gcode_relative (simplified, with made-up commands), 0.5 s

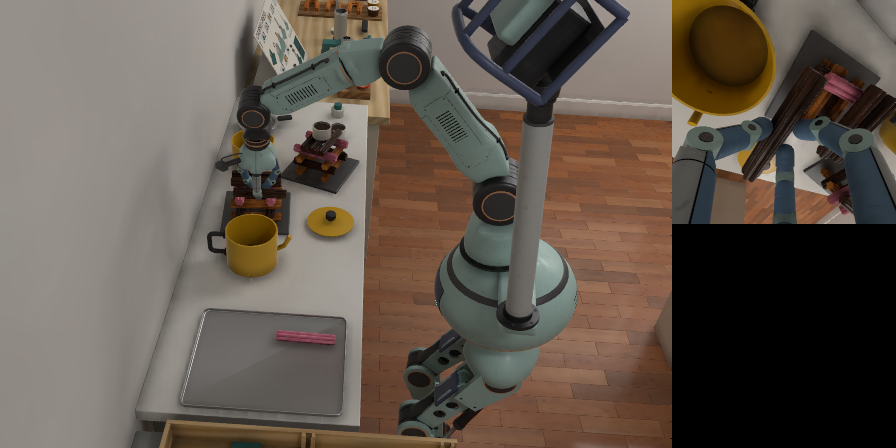R 537 -23 1018, 3 -18 -98, 19 -96 18, 21, tips 0 -21 146, 15 10 146, -14 10 146. Base. Camera 134 1317 2036, 12 -77 -63, -98 -19 5

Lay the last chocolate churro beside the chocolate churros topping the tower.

G91 G1 X32.1 Y-71.5 Z-19.8 A-1.3 B-0.1 C1.0 S6.3
